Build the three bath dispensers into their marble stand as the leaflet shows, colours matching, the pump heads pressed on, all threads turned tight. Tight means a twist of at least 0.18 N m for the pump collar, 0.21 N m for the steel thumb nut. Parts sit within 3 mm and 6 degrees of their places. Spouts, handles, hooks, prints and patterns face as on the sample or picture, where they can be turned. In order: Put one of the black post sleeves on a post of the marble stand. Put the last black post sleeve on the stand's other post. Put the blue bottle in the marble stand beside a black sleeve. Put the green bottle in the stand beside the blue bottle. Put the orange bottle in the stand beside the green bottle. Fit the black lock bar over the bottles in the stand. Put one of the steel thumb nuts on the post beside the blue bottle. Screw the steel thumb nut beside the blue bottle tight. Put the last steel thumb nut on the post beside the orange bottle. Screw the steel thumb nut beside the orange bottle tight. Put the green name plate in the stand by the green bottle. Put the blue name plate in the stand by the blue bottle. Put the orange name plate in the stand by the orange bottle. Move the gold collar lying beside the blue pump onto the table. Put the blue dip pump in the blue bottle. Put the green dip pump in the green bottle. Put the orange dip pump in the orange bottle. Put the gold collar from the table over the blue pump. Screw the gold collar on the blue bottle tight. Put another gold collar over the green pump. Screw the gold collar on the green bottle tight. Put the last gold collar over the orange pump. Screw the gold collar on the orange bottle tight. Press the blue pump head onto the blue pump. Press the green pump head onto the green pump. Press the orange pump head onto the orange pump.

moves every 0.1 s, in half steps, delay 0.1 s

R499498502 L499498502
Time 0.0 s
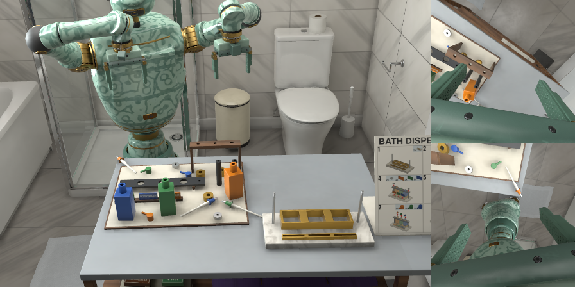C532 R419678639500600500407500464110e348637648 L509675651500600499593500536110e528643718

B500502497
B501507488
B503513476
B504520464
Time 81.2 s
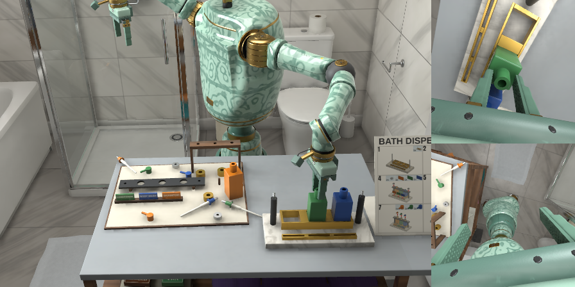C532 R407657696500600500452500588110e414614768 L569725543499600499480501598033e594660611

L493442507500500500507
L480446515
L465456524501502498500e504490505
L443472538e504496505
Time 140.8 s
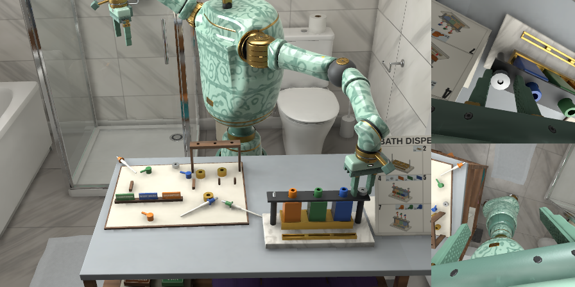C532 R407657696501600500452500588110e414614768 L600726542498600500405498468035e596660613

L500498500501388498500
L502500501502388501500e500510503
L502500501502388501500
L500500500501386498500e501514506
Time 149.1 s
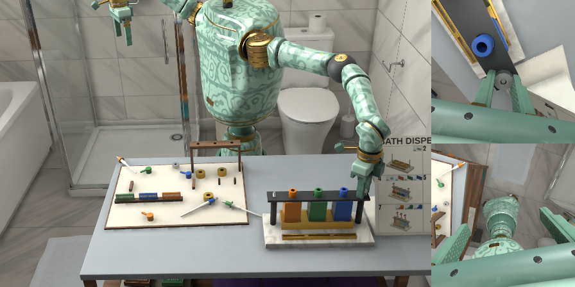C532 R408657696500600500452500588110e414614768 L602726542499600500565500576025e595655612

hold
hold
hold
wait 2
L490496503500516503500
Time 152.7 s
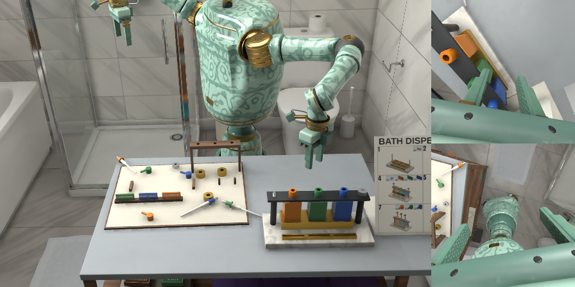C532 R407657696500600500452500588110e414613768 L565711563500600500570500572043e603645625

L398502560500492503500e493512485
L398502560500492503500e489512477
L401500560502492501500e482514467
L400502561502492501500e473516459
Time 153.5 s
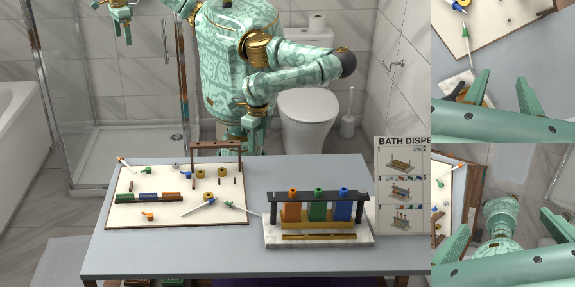C532 R407657696500600500452500588110e414614768 L524712589500600500560500580043e595650612

L402500558502492501500e425524432
L402500558502492501500
L401500560502492501500
L403502561502492501500
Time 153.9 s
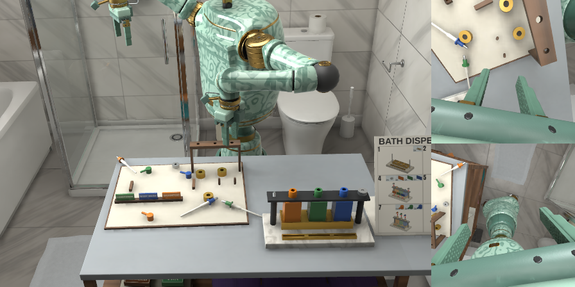C532 R407657696500600500452500588110e414614768 L503712601500600500556500583043e578655598

L404502559499492502500
L404500559499492502500
L402500558500492500500e370518472
L402504558502492501500
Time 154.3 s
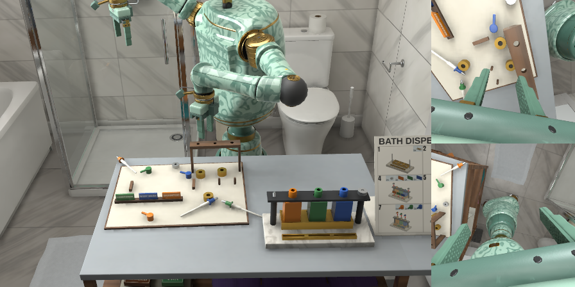C532 R407657696500600500452500588110e414614768 L482712614499600500550501586043e553661587

L405512558502492501500
L409528556500492500500
L420554546499492502500
L439576538500494503500
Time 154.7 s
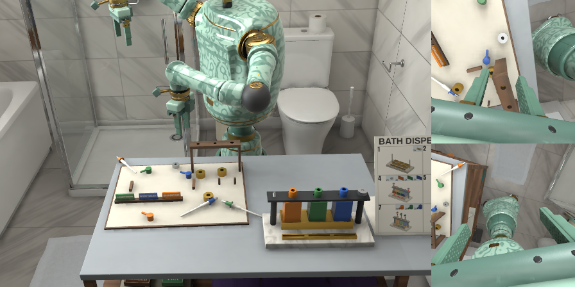C532 R407657696500600500452500588110e414614768 L462716626500600500545500589043e526665586

L461592524502496501500
L479598512
L493582503
L501564498499500502500
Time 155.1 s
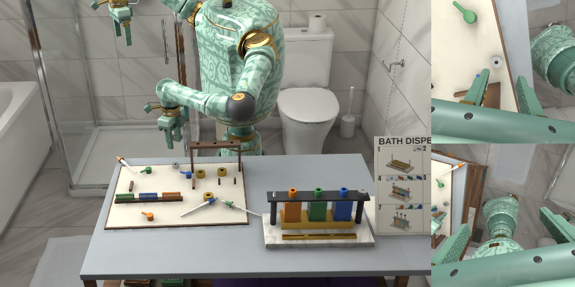C532 R407657696500600500452500588110e414614768 L455733631500600501543499591043e515676590

L502546497
L503534500
L502518501
hold
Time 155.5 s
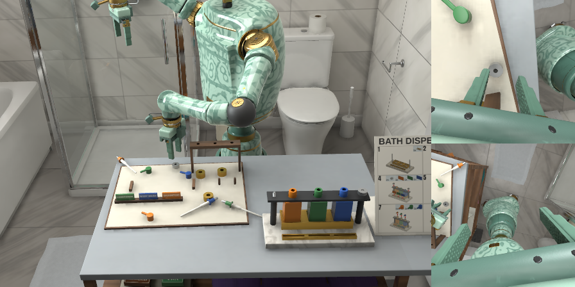C532 R407657696500600500452500588110e414614768 L454745631500600500543500591043e515681591

hold
L501498498
L502494497500498500500
L501490496500494500500
L500494493500486500500
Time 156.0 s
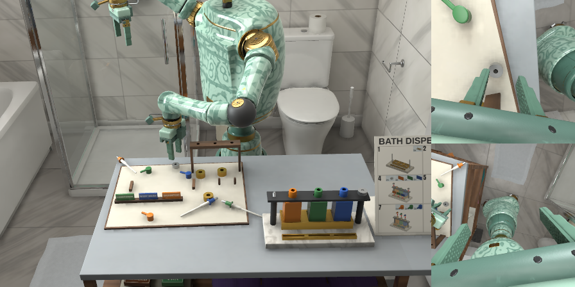C532 R407657696501600500452500588110e414614768 L455744631499600500542500591043e515681591

L501500491500480500500
L503506490500476500500
L503510490500476500500
L501512491500478500500
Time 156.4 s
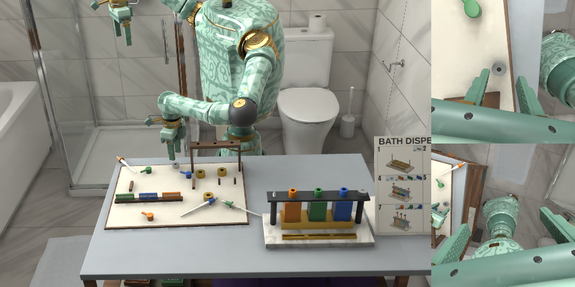C532 R407657696501600500452500588110e414614768 L455744629499600500530500595043e517681591

L500508493500482500500
L501504496500488500500
L501502498500492500500
hold
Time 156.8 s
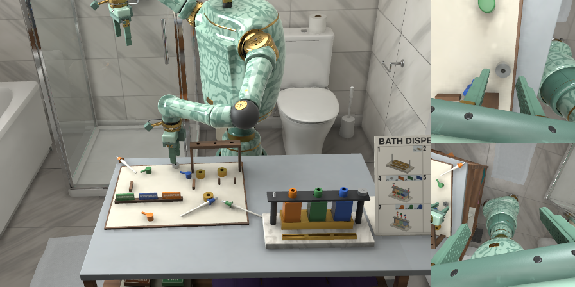C532 R407657696501600500452500588110e414614768 L455746627500600501517500599043e518683591

hold
hold
L500510500498500499500
L500522500
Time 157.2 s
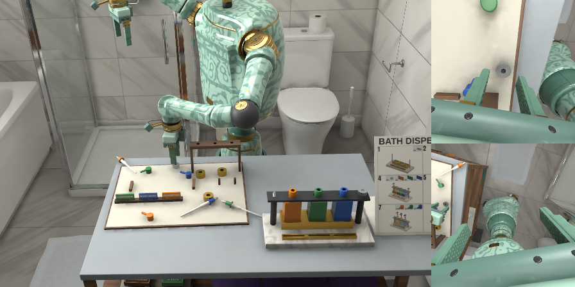C532 R407657696500600500452500588110e414614768 L455747627500600501515500599043e518683591

L499532502
L500536503
L502530501
L500520500
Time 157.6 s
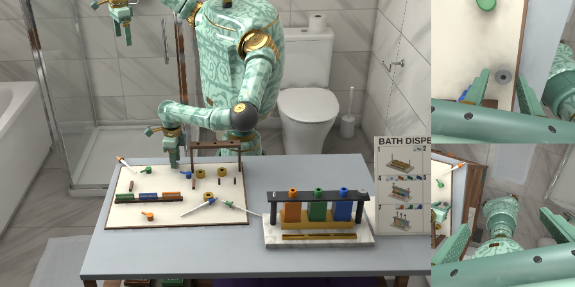C532 R407657696500600500452500588110e414614768 L454753627500600500515500599043e517686593

hold
L502502501
L503498500500500500477
hold
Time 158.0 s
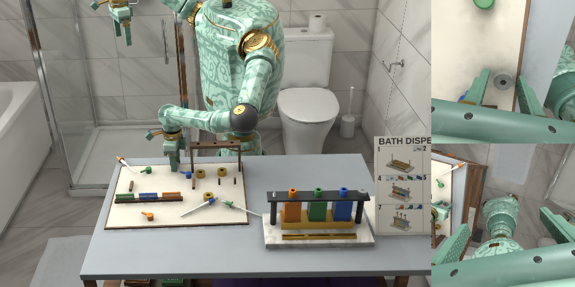C532 R407657696500600500452500588110e414614768 L454755627500600500515500599043e517687593

L500498500
hold
L500496500
L500484500
L500470500500500500490
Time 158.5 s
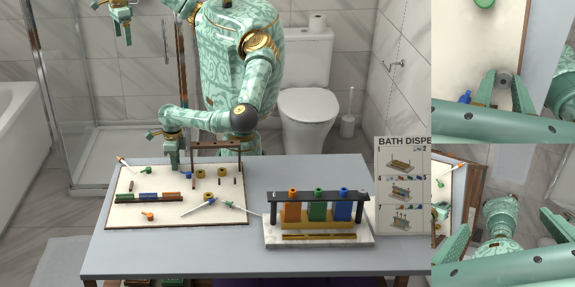C532 R407657696501600500452500588110e414614768 L455755627500600500515500599027e517687593

L502468501
L500474503
hold
L500494500
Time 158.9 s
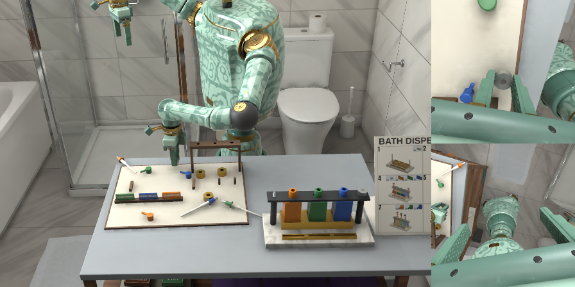C532 R407657696500600500452500588110e414614768 L455750627500600500515500599027e517684592

hold
hold
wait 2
L502484501
L502464501
